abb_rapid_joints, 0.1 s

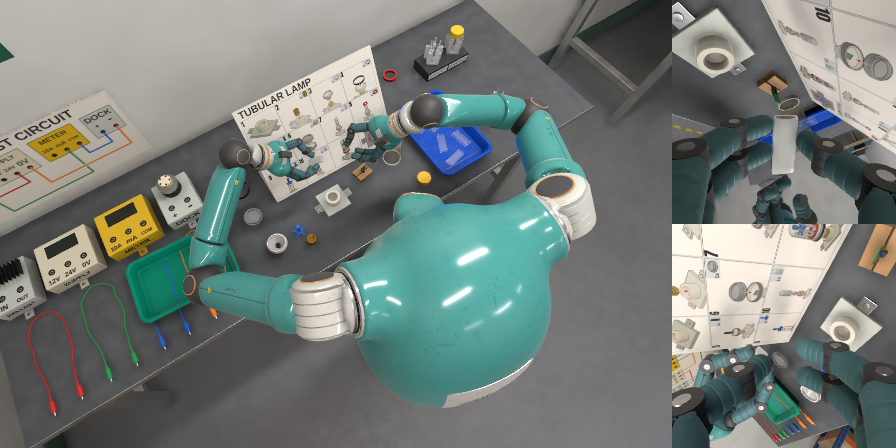R joints 63 43 -44 128 -121 75 45, 413 24 204, 35 59 -73, -62 -44 -65, 18, tips 0 -18 146, 12 17 147, -12 17 146. L joints 40 53 -18 109 -85 77 23, 440 136 168, 8 -73 -68, 92 -22 33, 17, tips 0 18 145, 12 -16 147, -12 -16 147. Torso joints 479. Base. Camera -126 239 1074, 38 -10 -92, -36 -93 -5
T_ROB_R: MoveAbsJ [63.0,42.5,-44.0,127.7,-121.3,74.6,44.8], vmax, fine, tool0;
T_ROB_R: g_MoveTo 18.1;
T_ROB_R: Set_thumb [0.0,-18.1,145.6];
T_ROB_R: Set_index [11.5,17.2,146.5];
T_ROB_R: Set_middle [-11.5,16.9,146.5];
T_ROB_L: MoveAbsJ [40.0,52.8,-17.9,109.3,-84.6,77.1,22.7], vmax, fine, tool0;
T_ROB_L: g_MoveTo 16.6;
T_ROB_L: Set_thumb [0.0,17.7,145.4];
T_ROB_L: Set_index [11.5,-16.0,146.6];
T_ROB_L: Set_middle [-11.5,-15.9,146.6];
Set_torso [478.9];
Set_base [0.0,0.0,0.0];

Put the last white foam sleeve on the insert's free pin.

T_ROB_R: MoveAbsJ [64.8,38.6,-48.4,125.9,-126.5,71.9,38.4], vmax, fine, tool0;
T_ROB_R: g_MoveTo 18.0;
T_ROB_R: Set_thumb [0.0,-18.2,145.5];
T_ROB_R: Set_index [11.5,16.9,146.5];
T_ROB_R: Set_middle [-11.5,16.6,146.4];
T_ROB_L: MoveAbsJ [40.5,50.7,-19.8,109.5,-86.9,75.1,25.1], vmax, fine, tool0;
T_ROB_L: g_MoveTo 14.5;
T_ROB_L: Set_thumb [0.0,16.8,145.0];
T_ROB_L: Set_index [11.5,-15.4,146.3];
T_ROB_L: Set_middle [-11.5,-15.4,146.3];
